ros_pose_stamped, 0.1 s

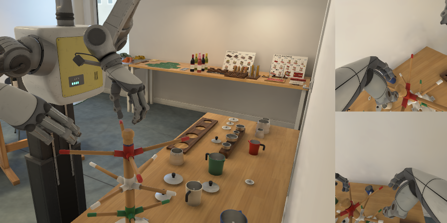R 464 -402 492, 5 64 -77, 100 -9 -1, 58, tips 13 14 134, 26 88 136, 7 88 135, -11 43 71. L 462 -170 449, 0 0 -100, -100 -1 0, 41, tips 14 -23 134, 25 -80 135, 7 -80 135, -10 -44 71. Base. Camera 905 -744 727, -45 83 -34, 87 48 2
right_pose: {position: {x: 0.4642, y: -0.4019, z: 0.4917}, orientation: {x: -0.693, y: -0.635, z: -0.249, w: 0.233}}
right_gripper: {position: 0.0579}
right_thumb: {thumb_x: 0.0125, thumb_y: 0.0136, thumb_z: 0.1341}
right_index: {index_x: 0.0255, index_y: 0.0879, index_z: 0.1359}
right_middle: {middle_x: 0.0069, middle_y: 0.0876, middle_z: 0.1351}
right_ring: {ring_x: -0.0112, ring_y: 0.0435, ring_z: 0.0711}
left_pose: {position: {x: 0.4617, y: -0.1696, z: 0.4488}, orientation: {x: -0.709, y: 0.705, z: -0.001, w: 0.001}}
left_gripper: {position: 0.0411}
left_thumb: {thumb_x: 0.0141, thumb_y: -0.0231, thumb_z: 0.1336}
left_index: {index_x: 0.0252, index_y: -0.0805, index_z: 0.1350}
left_middle: {middle_x: 0.0069, middle_y: -0.0802, middle_z: 0.1349}
left_ring: {ring_x: -0.0104, ring_y: -0.0435, ring_z: 0.0707}
base: {forward: 0.0000, left: 0.0000, turn_left: 0.000}

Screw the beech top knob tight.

right_pose: {position: {x: 0.4643, y: -0.4020, z: 0.4917}, orientation: {x: -0.694, y: -0.635, z: -0.248, w: 0.233}}
right_gripper: {position: 0.0584}
right_thumb: {thumb_x: 0.0124, thumb_y: 0.0138, thumb_z: 0.1341}
right_index: {index_x: 0.0255, index_y: 0.0881, index_z: 0.1359}
right_middle: {middle_x: 0.0069, middle_y: 0.0877, middle_z: 0.1350}
right_ring: {ring_x: -0.0111, ring_y: 0.0433, ring_z: 0.0705}
left_pose: {position: {x: 0.4619, y: -0.1693, z: 0.4414}, orientation: {x: -0.709, y: 0.705, z: -0.001, w: 0.001}}
left_gripper: {position: 0.0433}
left_thumb: {thumb_x: 0.0132, thumb_y: -0.0206, thumb_z: 0.1345}
left_index: {index_x: 0.0252, index_y: -0.0805, index_z: 0.1360}
left_middle: {middle_x: 0.0069, middle_y: -0.0806, middle_z: 0.1354}
left_ring: {ring_x: -0.0099, ring_y: -0.0436, ring_z: 0.0710}
